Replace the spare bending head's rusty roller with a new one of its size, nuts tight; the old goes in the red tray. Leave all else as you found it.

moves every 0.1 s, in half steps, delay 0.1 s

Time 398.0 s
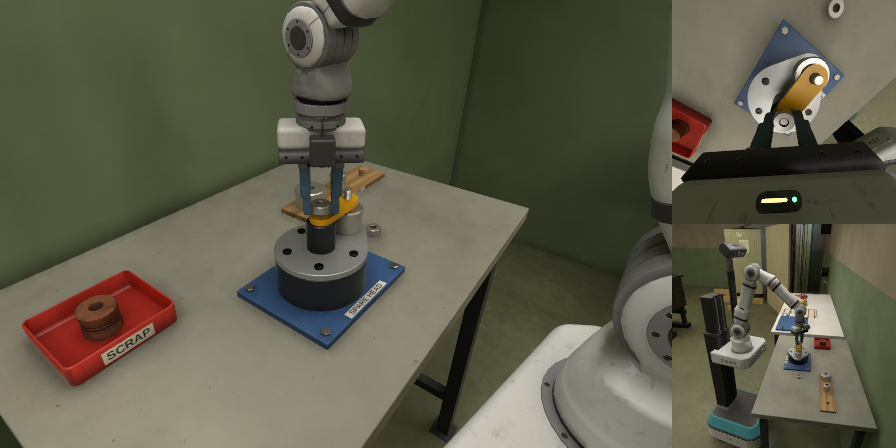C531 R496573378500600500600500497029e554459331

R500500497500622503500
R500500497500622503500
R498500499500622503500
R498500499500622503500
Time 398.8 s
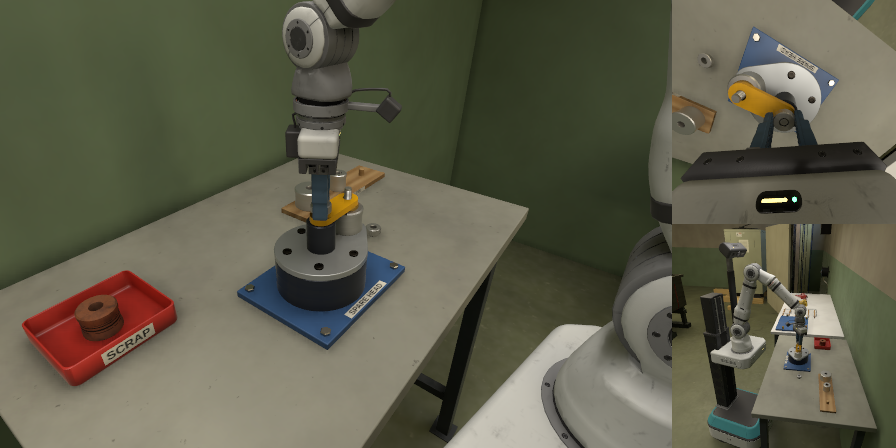C531 R496573378500600500489500401030e554459331

R500500500501410498500
R500500500500380500500
R500500500500376500500
R502500501500376500500
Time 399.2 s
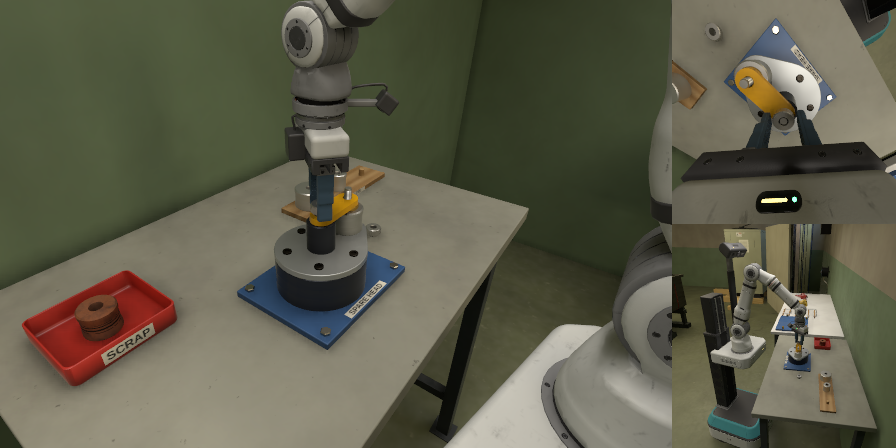C531 R496573378500600500537500407036e554459331

R500500500501376498500
R500500500501376498500
R500500500501376498500
R500500500500376500500
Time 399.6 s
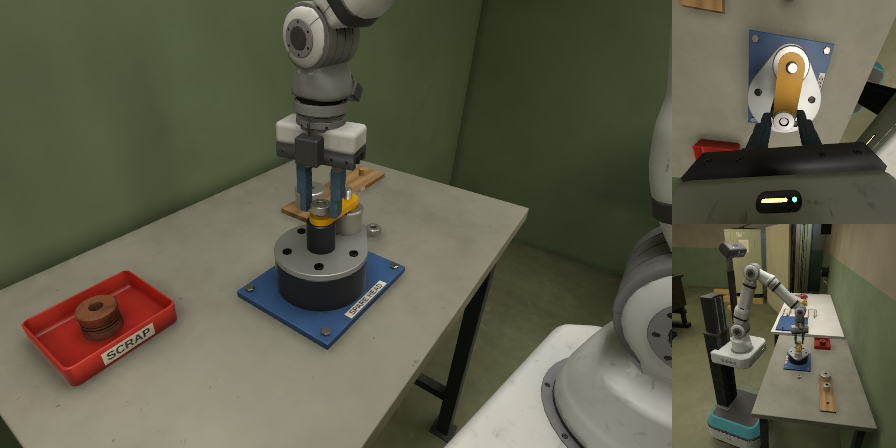C531 R496573378500600500596500471036e554459331

R500500500498376499500
R500500500500378497500
R500500500501378498500
R501498498501376498500
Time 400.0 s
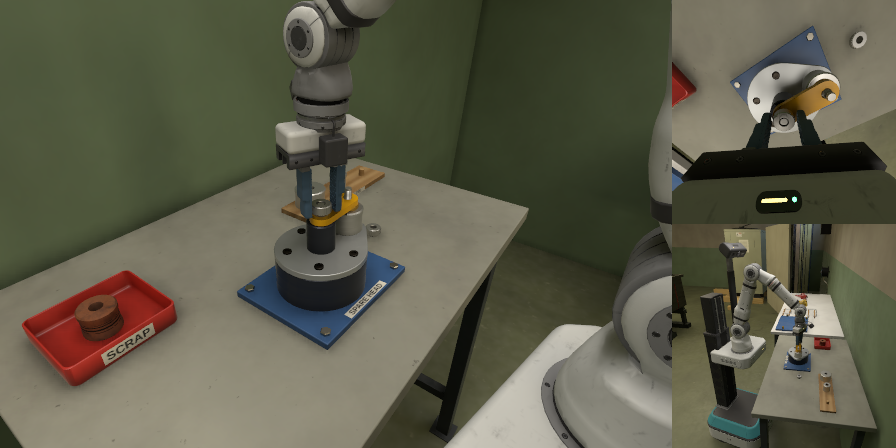C531 R496573378500600500583500556036e554459331

R501498498500376500500
R500500500500376500500
R500500500501376498500
R500500500501376498500
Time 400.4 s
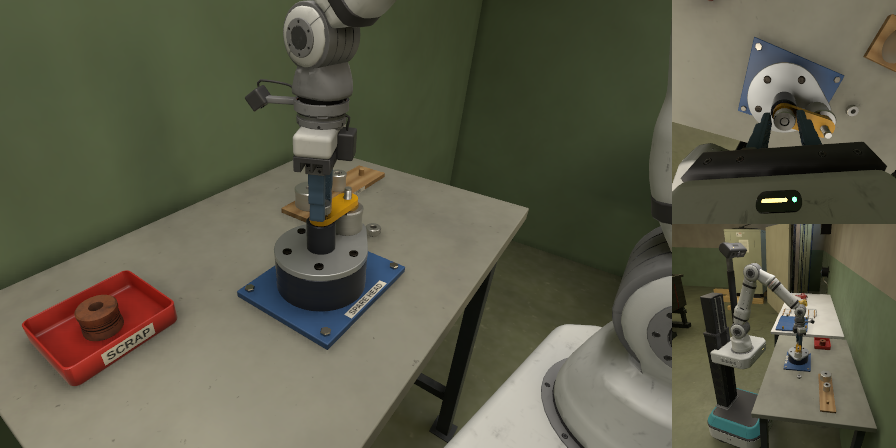C531 R496573378500600500508500600036e554459331

R500500500501376498500
R500500500501376498500
R500500500501376498500
R500500500500376500500
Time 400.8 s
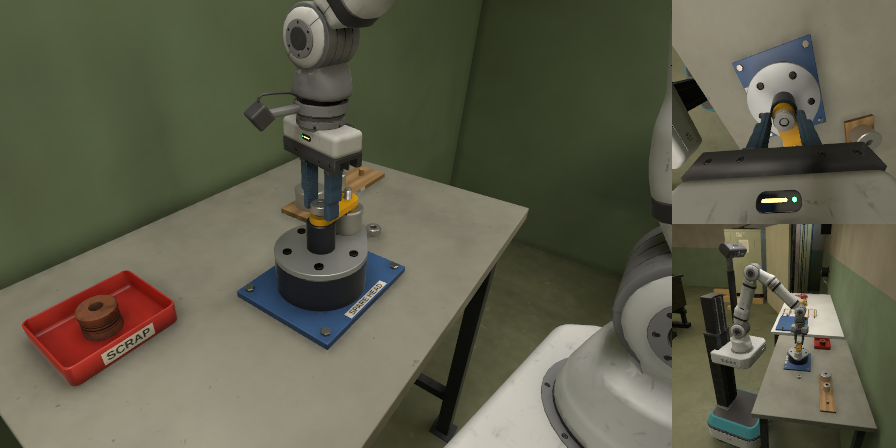C531 R496573378500600500427500568036e554459331

R500500500500376500500
R500500500501376498500
R500498500501384498483
R500498500500426500500
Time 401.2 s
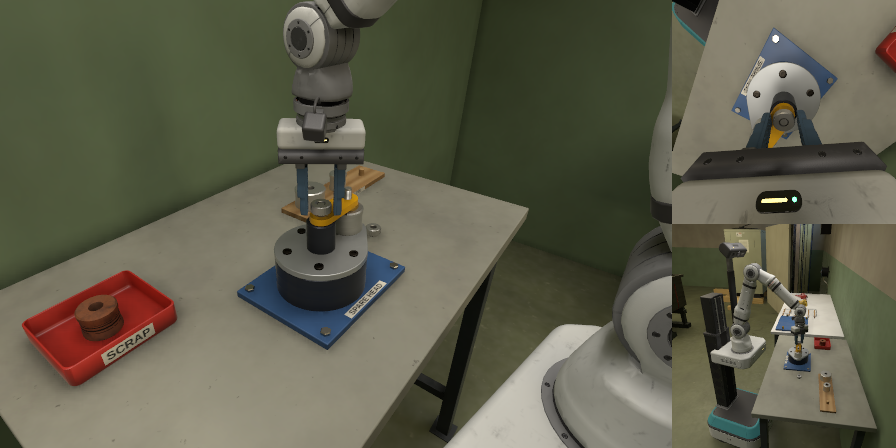C531 R496573378500600500401500485036e554459331

R502500501500472500500
hold
R500500500
hold
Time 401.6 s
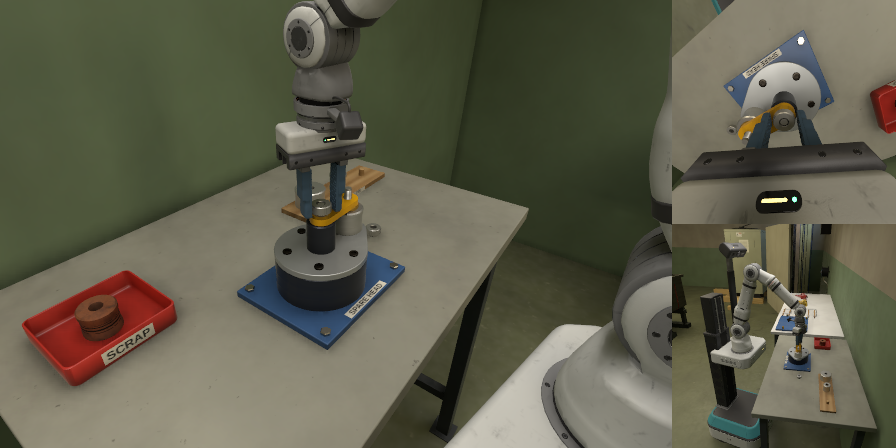C531 R496573378500600500411500454036e554459331

hold
hold
hold
hold
R500500500500544500500
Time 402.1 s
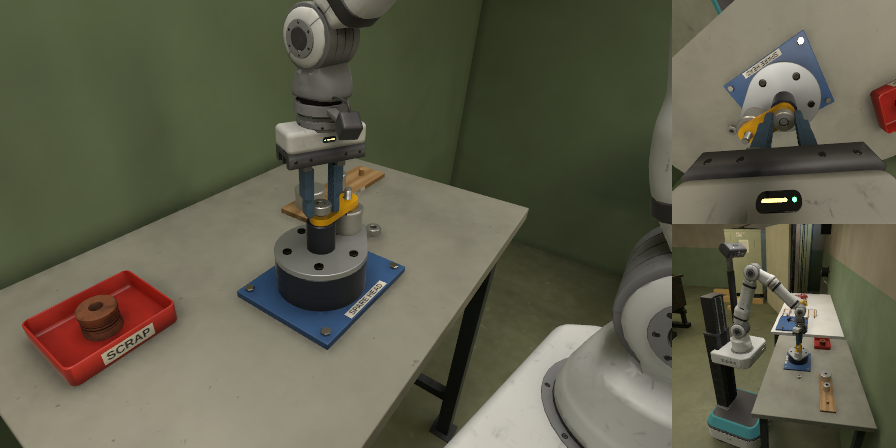C531 R496573378500600500411500454029e554459331

R500500500499590502500
R500500500499612502500
R500500500499612502500
R500500500499612502500
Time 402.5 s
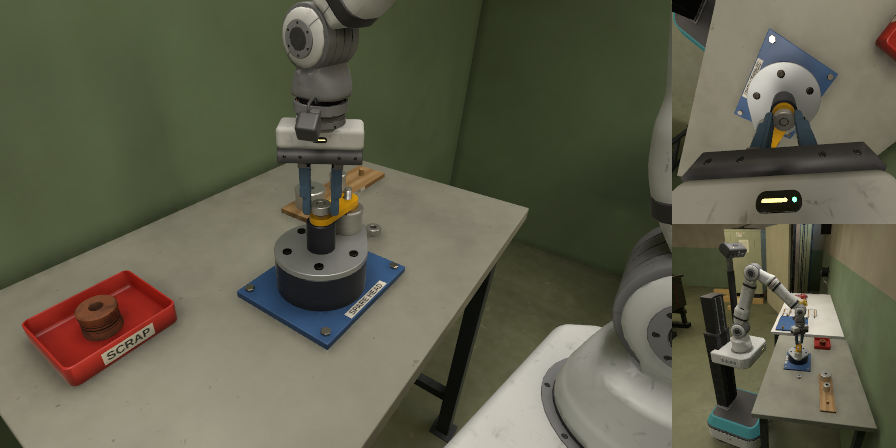C531 R496573378500600500401500514029e554459331

R500500500500612503500
R500500500500612503500
R500500500500612503500
R500500500500612503500
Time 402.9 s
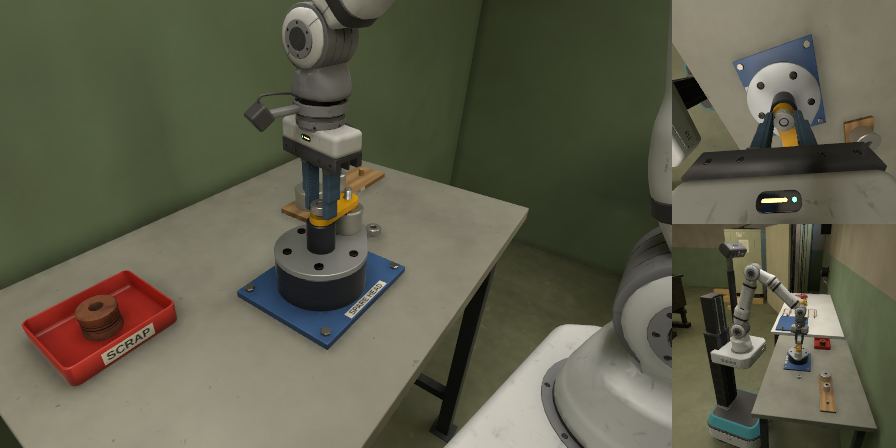C531 R496573378501600500442500581029e554459331

R500500500500612503500
R500500500500612503500
R500500500502612501500
R500500500500612500500
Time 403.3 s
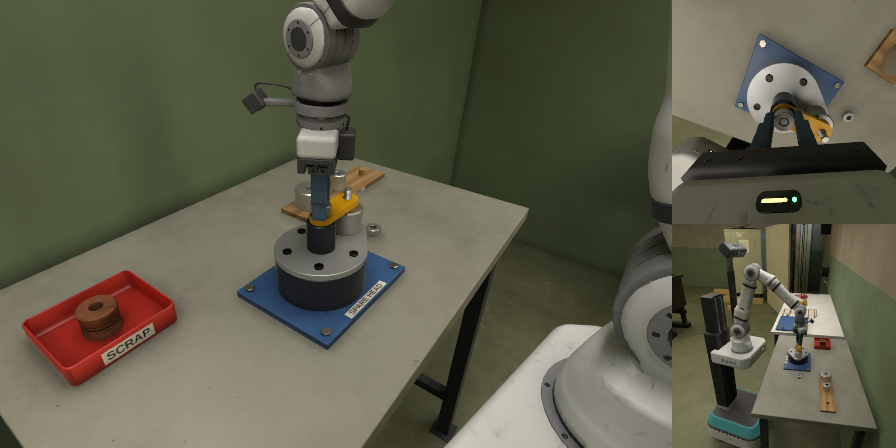C531 R496573378500600500519500598029e554459331

R500500500499612502500
R501500498499612502500
R501500498499614502500
R501500498499614502500
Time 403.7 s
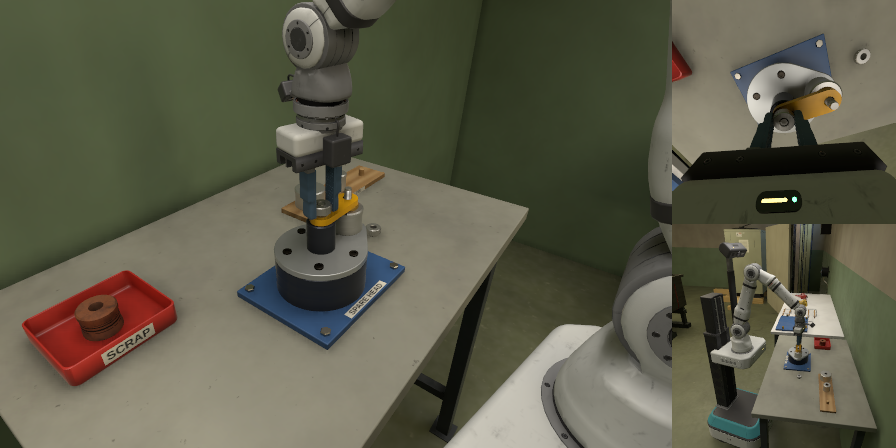C531 R496573378500600500584500554029e554459331

R501500498499612502500
R500500500500612503500
R500500500500612503500
R498500499500612503500
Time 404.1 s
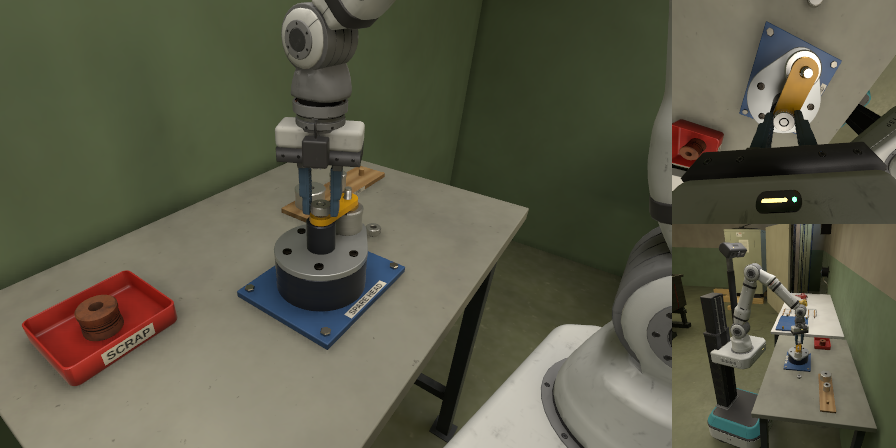C531 R496573378501600500597499476029e554459331

R498500499500610503500
R498500499500600503500
R498500499500588503500
R500500500500572503500
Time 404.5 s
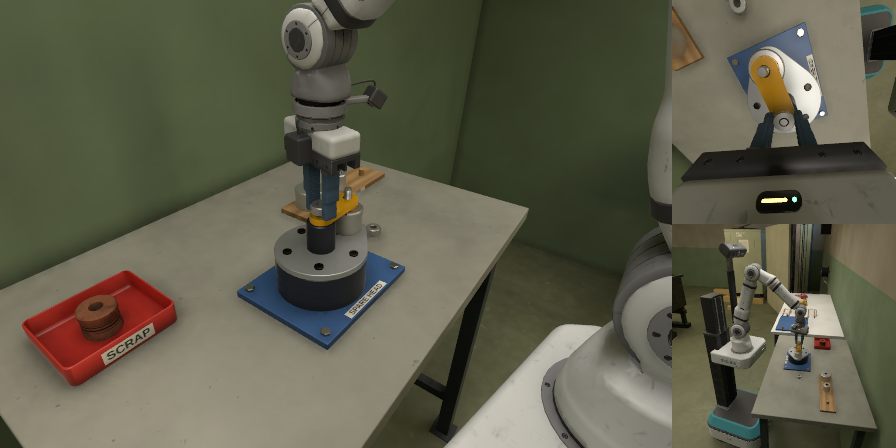C531 R496573378501600500555500416029e553459331

R500498500500560503500
R501498498500546500500
R501500498500536500500
hold
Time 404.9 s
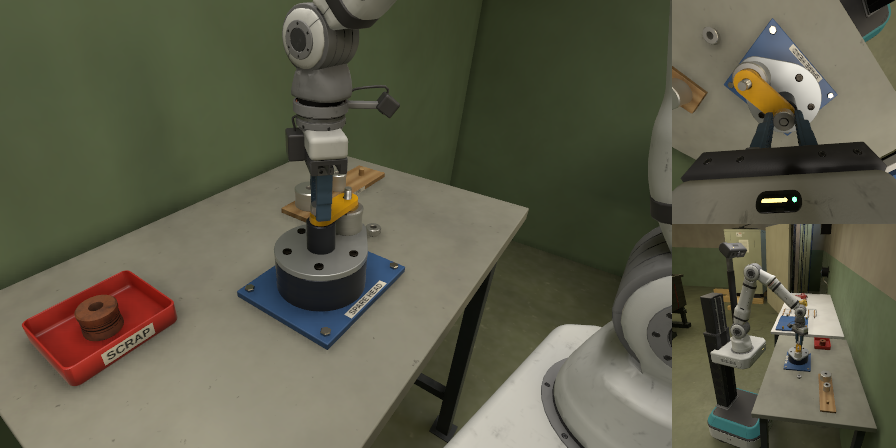C531 R496573378500600500519500402029e554459331

R501500498500508500500
hold
R501500498500502500500
R501500498500502500513
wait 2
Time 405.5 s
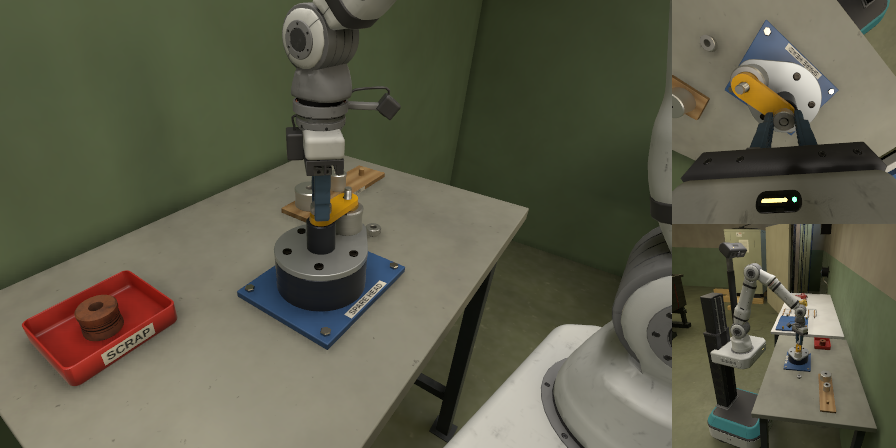C531 R496573378500600500513500401029e554459331

hold
hold
hold
hold
hold
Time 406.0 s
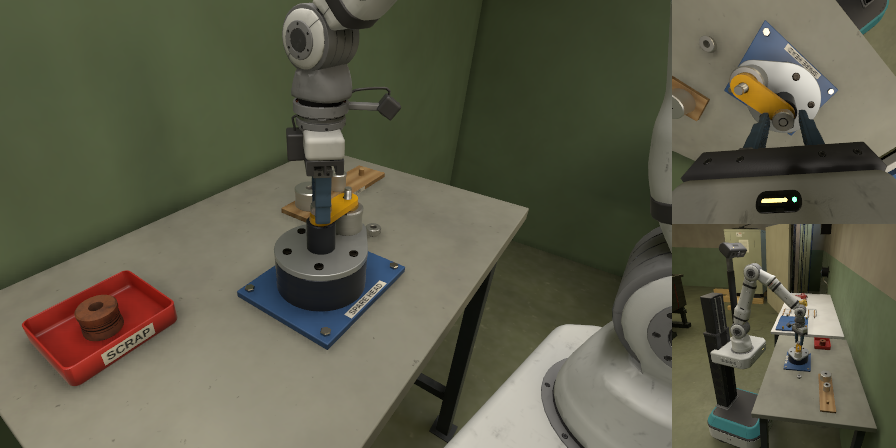C531 R496573377500600500513500401042e554459331

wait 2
R500496500500500500508
R500480500
R500462503500494500500
R508454513500476500500
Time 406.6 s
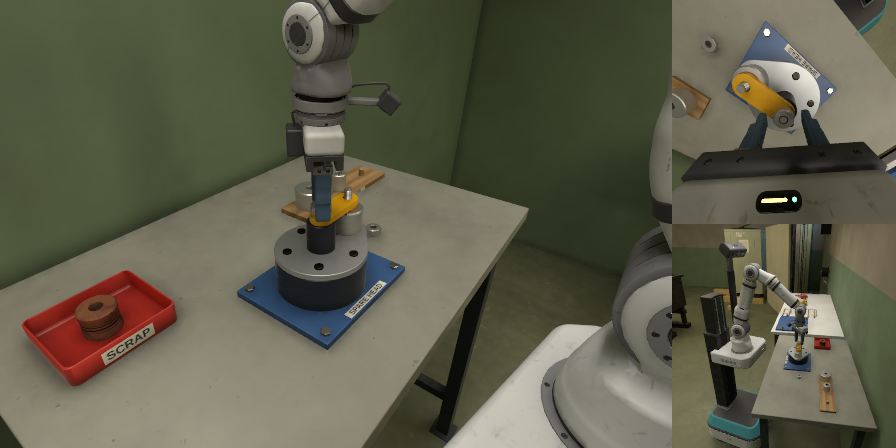C531 R496571378500600500513500401050e554459330

R516460529500454500500
R531472554500430500500
R541484573501412498500
R550496585501400498500
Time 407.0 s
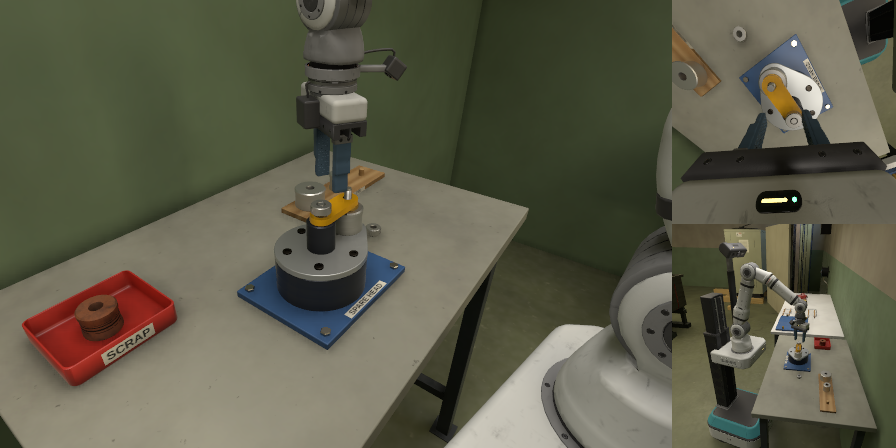C531 R500563386500600500550500413050e558458329

R552506589501396498500
R553518587500396497500
R550532585501394498500
R544550576501394498500
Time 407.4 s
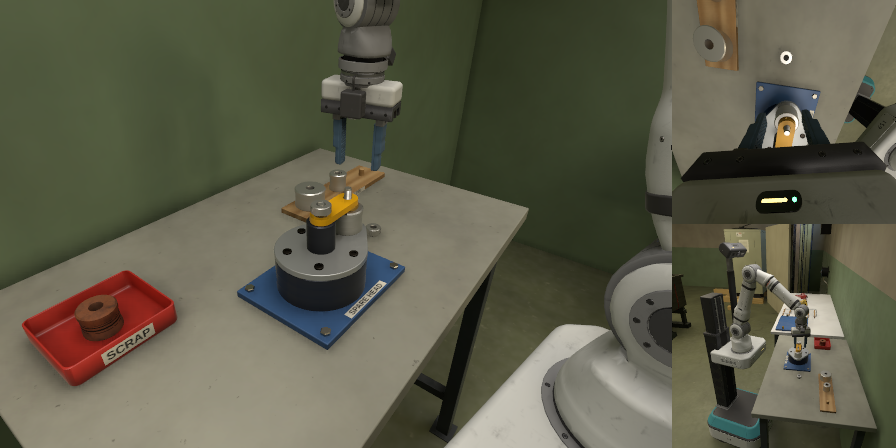C531 R511565404500600499595500470050e558460337

R538566567501394498500
R530582551501396498500
R522590538501398498500
R514588522501406498500
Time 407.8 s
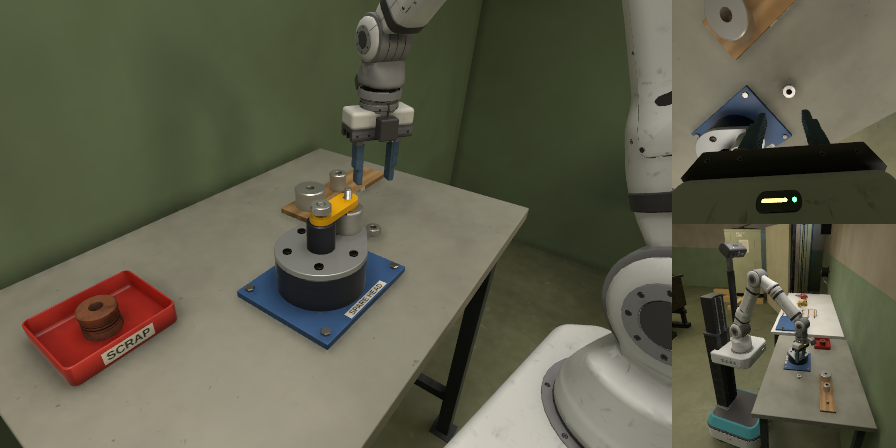C531 R518580417500600499590501543050e555465351

R507580510501420498500
R503562502503450500500
R500544500502478501500
R498522499
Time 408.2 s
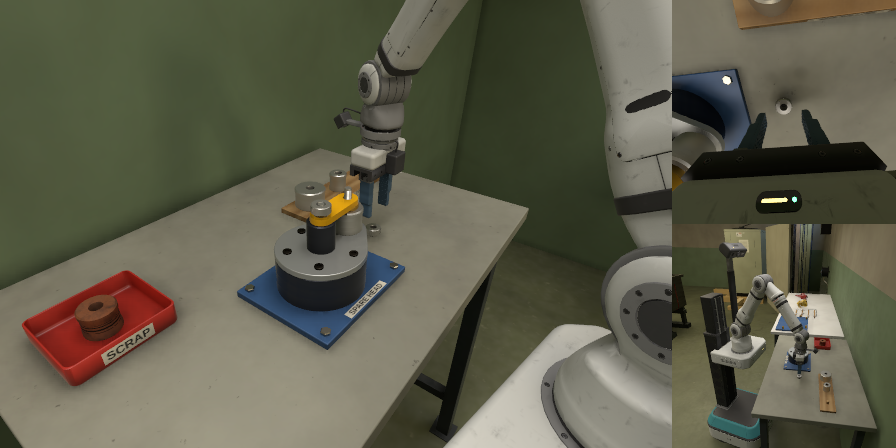C531 R520595419500600500560500580050e551471361

R500508500
R500500500
hold
hold
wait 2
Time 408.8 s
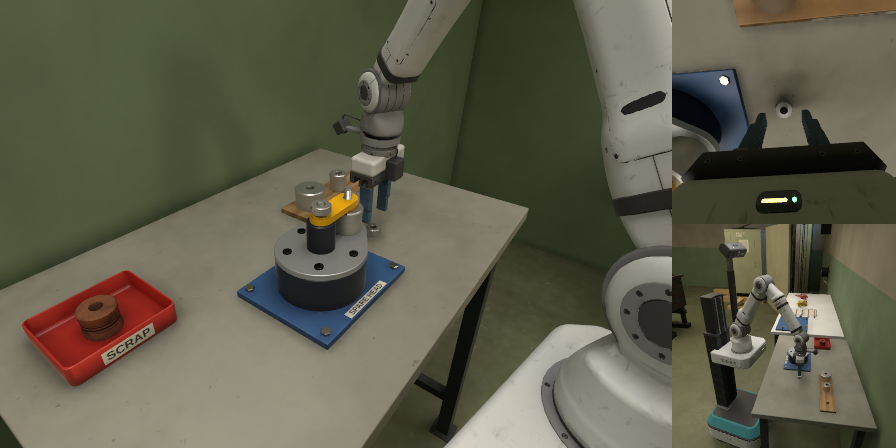C531 R520597419500600500559500581050e550472362

R500508500
R500520500
R500528500
R499530502500498500492
R500528500
